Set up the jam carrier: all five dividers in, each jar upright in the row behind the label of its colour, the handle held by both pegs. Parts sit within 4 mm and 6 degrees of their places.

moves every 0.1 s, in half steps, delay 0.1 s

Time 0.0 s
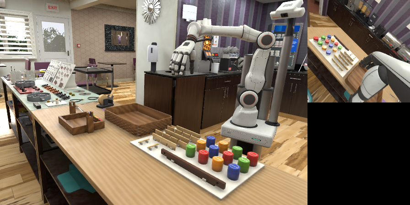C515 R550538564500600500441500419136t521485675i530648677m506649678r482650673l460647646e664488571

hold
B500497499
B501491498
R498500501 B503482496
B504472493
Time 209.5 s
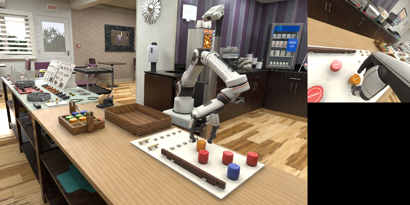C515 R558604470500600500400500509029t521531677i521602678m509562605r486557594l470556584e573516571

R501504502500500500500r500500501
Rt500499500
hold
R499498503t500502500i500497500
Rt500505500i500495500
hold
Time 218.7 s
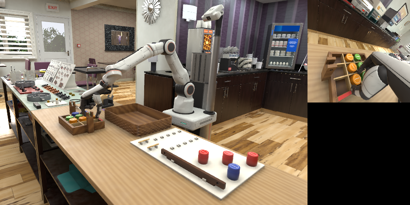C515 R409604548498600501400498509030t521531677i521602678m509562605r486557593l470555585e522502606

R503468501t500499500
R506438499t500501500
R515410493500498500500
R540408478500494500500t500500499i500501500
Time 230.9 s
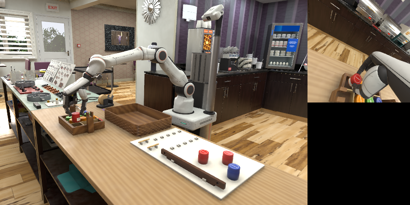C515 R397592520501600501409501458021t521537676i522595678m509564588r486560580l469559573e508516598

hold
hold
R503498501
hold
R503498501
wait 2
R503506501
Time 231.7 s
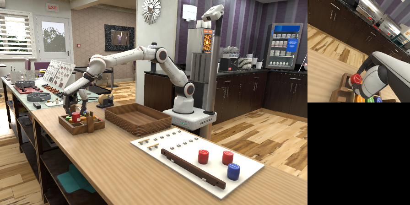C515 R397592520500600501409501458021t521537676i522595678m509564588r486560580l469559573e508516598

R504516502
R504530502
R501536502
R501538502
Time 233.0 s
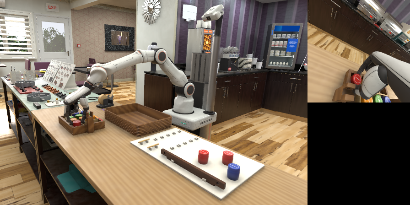C515 R397604520500600500409500458025t521534676i522596678m509564588r486560580l469559573e507517597

Rt500497500
Rt500499500i500504500
hold
hold
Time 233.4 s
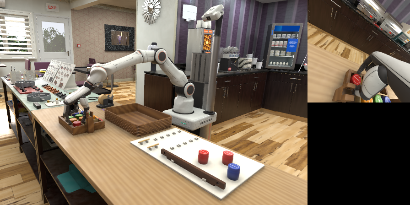C515 R397604520500600500409500458030t521532676i522602678m509564588r486560580l469559573e507517597

hold
R501496502i500499500r501500500l499500500
hold
Rm500499503r500499502l500499502
R501498502m500498509r499498506l501500504
Rm500497510r499498505l501499505
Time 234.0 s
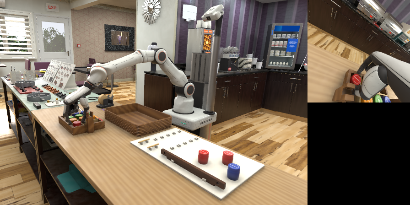C515 R397604520500600500409500458029t521532676i522601678m509564590r486560581l468558574e507517597

R501494502m500499510r500498509l502496505
R501478502i500501500m500500507r500499507l502497505
R503452501m500500503r500499506l501499505
R504416500m499500503l500501504
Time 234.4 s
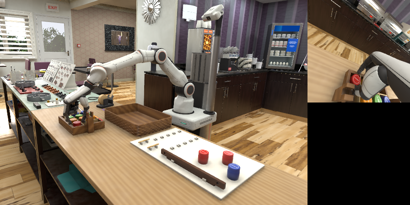C515 R397601520500600500409500458029t521532676i522602678m509562603r486557591l470555581e508516598

R513394494t501498500i500501500r500500502l500500502
R548402480l500500502
R587426465t500498500
R611452455m500500501
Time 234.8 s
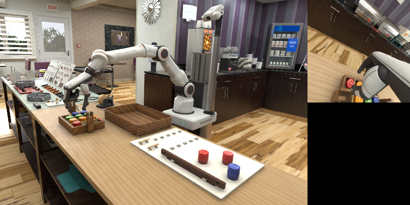C515 R404581517500600499409500458031t522530676i522603678m508562605r486557594l470555584e516509599

R619474453
R622490451
R624496450
R626498448
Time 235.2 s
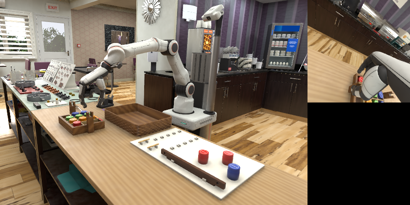C515 R430576507499600499409499458031t521530676i522603678m509561605r486557594l469556585e530501601

R624500450
R626500448
R624500450
R624502450
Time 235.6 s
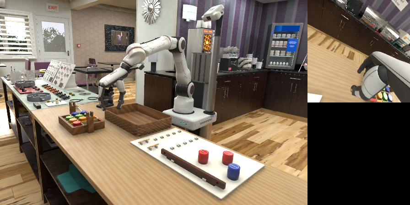C515 R456576496499600500409499458031t521530676i522603678m509561605r486557594l469556585e541497601

R624502450
R622500451
R622498451
R622500451
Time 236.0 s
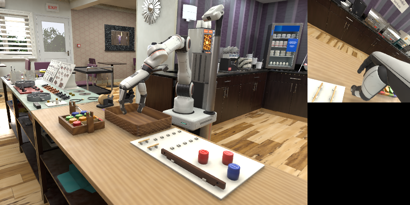C515 R483576484499600500409499458031t521530676i522603678m509561605r486557594l469556585e549497598

R622500451
R621498452
R622498451
R622500451
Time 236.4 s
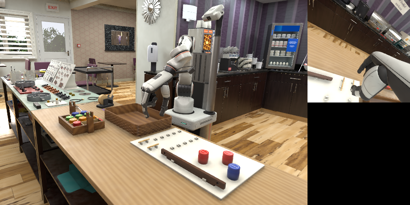C515 R510576473499600500409499458031t521530676i522603678m509561605r486557594l469556585e555499592

R621500452
R621500452
R622502451
R621506452
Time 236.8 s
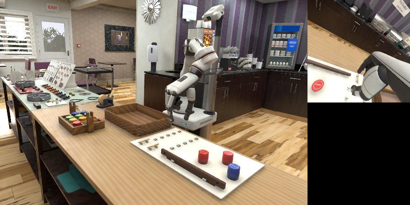C515 R536576462500600500409499458031t521530676i522603678m509561605r486557594l469556585e564505583

R619512453
R617520454
R614530453
R603544458
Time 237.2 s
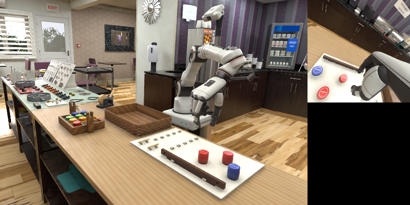C515 R563580451500600500409500458031t521530676i522603678m509561605r486557594l469556585e574517570

R582554466
R556560477
R532558487
R513546494
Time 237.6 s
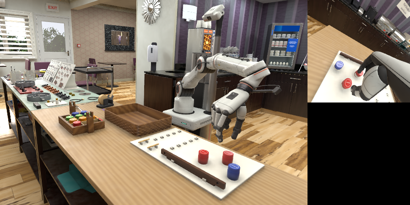C515 R579592445500600500409500458031t521530676i522603678m509561605r486557594l469556585e581528563

R504530500
R501514502
hold
hold
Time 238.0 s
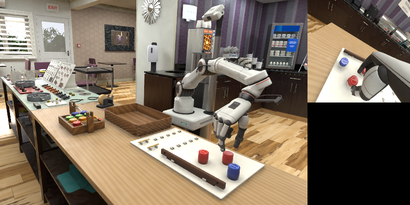C515 R581598444500600500409500458031t521530676i522603678m509561605r486557594l470556585e581529563

hold
hold
R498498504
R496498505
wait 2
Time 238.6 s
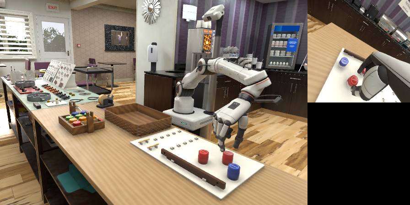C515 R580598444500600500409500458031t521530676i522603678m509561605r486557594l469556585e581528563

R499496503
hold
R499498503
R499508503
R501518502
R501524502
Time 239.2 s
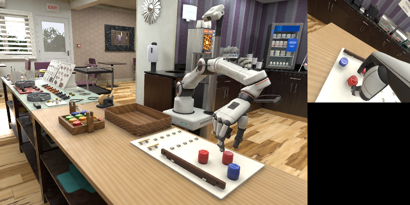C515 R580599444501600500409500458031t521530676i522603678m509561605r486557594l469556585e581528563

R499524503t500501500i499498500
R499520503t500503500i500498500m500500499l501500499
R499512503t500501500i500499500m500501500l501500500
Rt500503500i500497500
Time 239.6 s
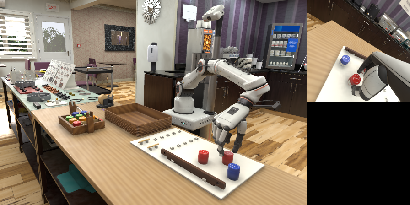C515 R580604444500600500409500458029t521532676i522602678m509561605r486557594l470556584e581529562

Rt500507499i500492499m500500497r500500496l500500497
Rt500501500i500499500m500500501r499500500l500499500
Rt500504499i500496499m500500499r500500499l500500499
Rt500501501i500498501m500500502r500500502l500500502
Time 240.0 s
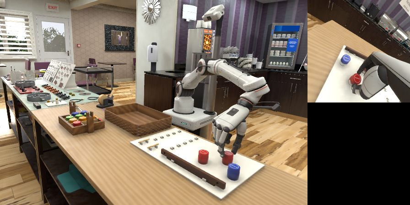C515 R580605444500600500409500458024t521535676i522599678m509562604r486557593l470555584e581529562

Rt500502501
Rt500497501i499501501
Rt500503499i500496499m500501500r500500499l501500499
Rt501512497i501488497m500500496r500500496l501500496
Rt501517496i502483496m500500495r500500496
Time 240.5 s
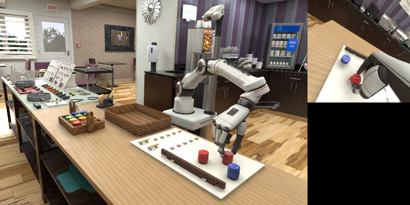C515 R580605444500600500409500458020t522537676i522596678m509562604r486557592l470555583e581529562

Rm500500495r500500496l501501496
R499494503t501515497m500500495r500500496l501501496
R499488503i501486497m500500496r500500496
R501476502m500500496r500501496l500501497
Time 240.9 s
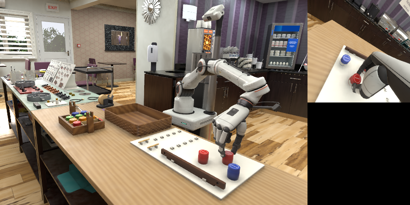C515 R580604444500600500409500458019t522538676i522595678m509562597r486557586l470556578e581529563

R501464502t501514497m500500496r500501496l500501497
R499452503t501513497i502487496m500500496r500501496l500501497
R499442503t501512498i502488497m500501496r499501497l500501497
R499444503t501511498m500501497r499501498
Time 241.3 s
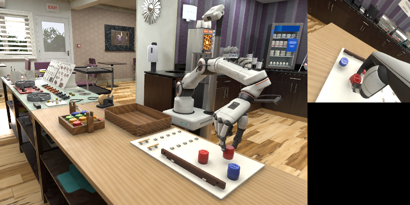C515 R580595444500600500409500458019t522538676i522595678m509562592r486558582l470558574e581528563

R499456503t501512497m500502498r499502498l500501498
R499474503m500501498l500501499
R499488503t500512497m500501499r500502499
Rr500502499
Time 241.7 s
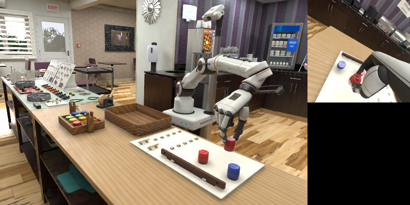C515 R580589444501600500409500458020t522538676i522596678m509564589r486560580l469559572e581528563

hold
Rt501513497i502487497
R498488504
R496470505
R480446513500502500500
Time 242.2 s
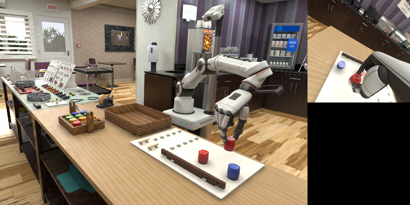C515 R580587444500600500409500458020t521538676i522596678m509564589r486561579l469559572e580527563

R455428526500504500500
R425428539500506500500
R406442549500508500500
R395460555500508500500
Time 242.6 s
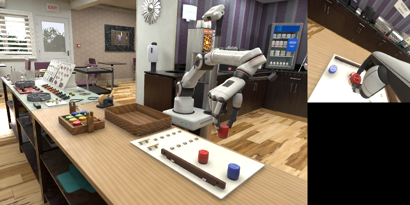C515 R568574450500600499408500461020t521538676i522596678m509564589r486561579l469559572e574516571

R390470558501508502500
R390480558501510502500
R389488559501510502500
R389492559501510502500
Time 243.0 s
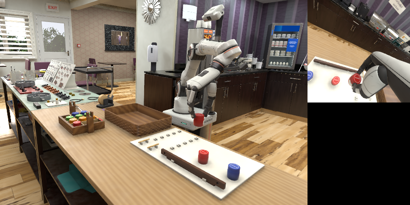C515 R544569462501600499405500467020t521538676i522596678m509564589r486561579l469559572e564504583

R389494559501510502500
R387496560501512502500
R390496558499512503500
R387498560499512503500
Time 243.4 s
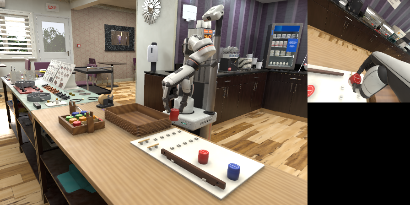C515 R519568474500600499403500475020t521538676i522596678m509564589r486561579l469559572e557499592

R387498560501512502500
R389496559501512502500
R387496558499512503500
R389496559499512503500
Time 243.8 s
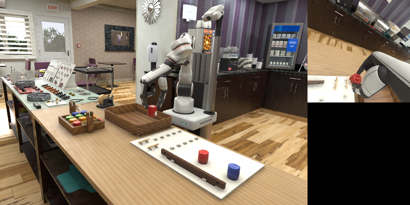C515 R494568487500600499401500483020t521538676i522596678m509564589r486561579l469559572e551496599

R389496559501512502500
R390498558501512502500
R386498559499512503500
R387498558499510503500
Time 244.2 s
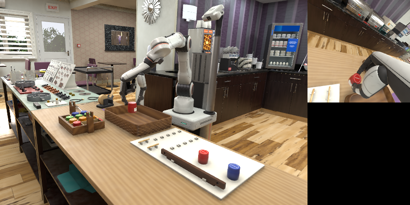C515 R470568499500600499400500492020t521538676i522596678m509564589r486561579l469559572e545496601

R387498560499510503500
R390496558499510503500
R387494560499510503500
R389500557499510503500
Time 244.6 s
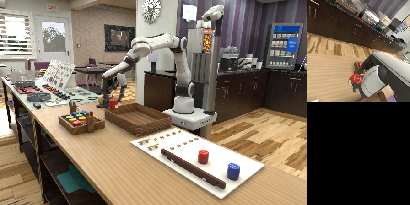C515 R445568511500600499400500499020t521538676i522596678m509564589r486561579l469559572e536498602

R387504558499510503500
R392512557499508503500
R392522557499506503500
R407542548499506503500
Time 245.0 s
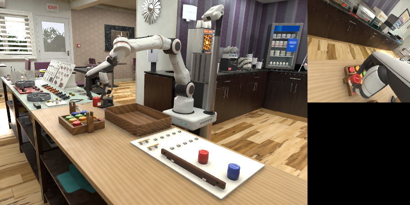C515 R420570524500600499400500505020t521538676i522596678m509564589r486561579l469559572e525503601

R436564533499506503500
R465574519
R488570507
R501554502
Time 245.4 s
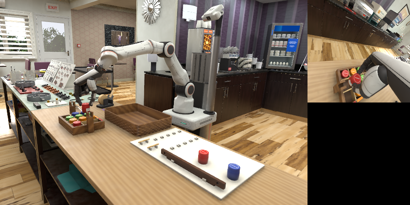C515 R407584530500600499400500508020t521538676i522596678m509564589r486561579l469559572e519507599

R504538500
R503520498
R503508498
R503500501
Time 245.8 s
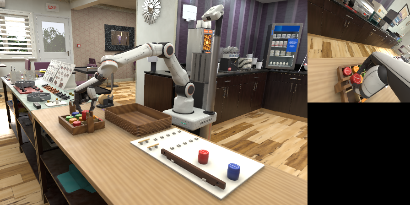C515 R407592530499600498400499508020t521538676i522596678m509564589r486561579l469559572e519508599

hold
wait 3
R503498501
hold
hold
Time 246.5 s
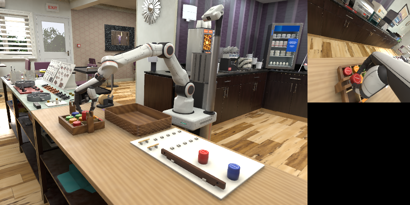C515 R408592530499600498400499509020t521538676i522596678m509564589r486561579l469559572e519507599

hold
R501508502
R501518502
R501532502
R501538502
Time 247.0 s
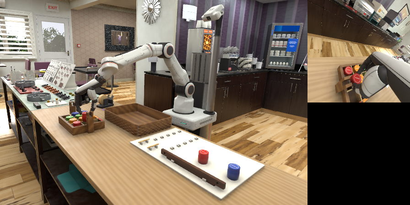C515 R408595530499600499400499508020t521538676i522596678m509564589r486561579l469559572e518508598

R501538502
R501530502
R501520502
R501512502t502510498i501490498
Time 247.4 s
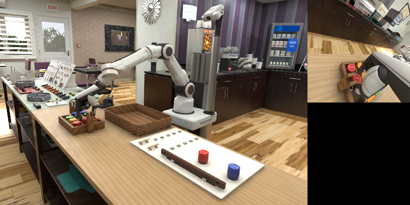C515 R408603530499600499400499508020t521538676i522596678m509564589r486561579l469559572e517510597

Rt500503499i500497499
Rt500499500i500501500
Ri500501500
Rt500498500i501502500
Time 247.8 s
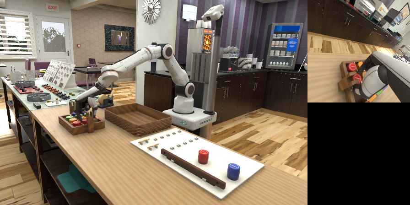C515 R408604530499600498400499508023t522537676i522597678m509564589r486561579l469559572e517510597

Rt500498500i500502500
Rt500496500i500504500
Ri500504500
hold
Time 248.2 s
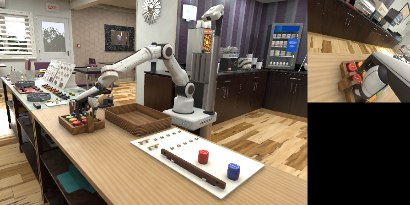C515 R408604530499600498400499508027t521534676i522600678m509564589r486561579l469559572e517510597

Ri500502500
Ri500499500
Ri500499500
Ri500498500
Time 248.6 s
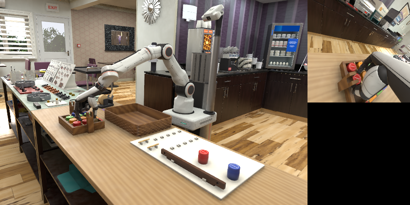C515 R408604530499600498400499508029t521533676i522602678m509564589r486561579l469559572e517510597

Ri500499500r501500500l499500500
hold
hold
R501476502r499500500l501500500
R503452501i500499500
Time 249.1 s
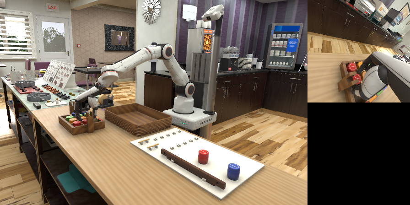C515 R408603530499600499400499509029t521533676i522601678m509564589r487561580l468559572e517509597

R504418500t500499500m500498506r499500504l501500502
R515398493t500497500i499502500m500499508r500498505l502496505
R547406473500498500500m500500508r500497510l502496506
R584434453500496500500m500500509l502496506
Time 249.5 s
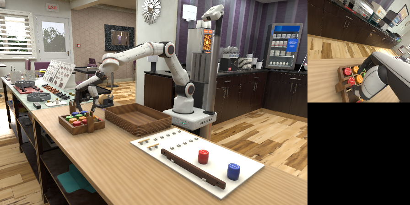C515 R412584527499600498400499508031t521530676i521602678m509563597r486558586l470556577e522505600

R604464440502494499500i500501500m500499507r500500505
R613480435502494499500m500499505r500500503l500500502
R614494434502492499500m500500503r500500503l500500502
R614498434502492499500l500500502
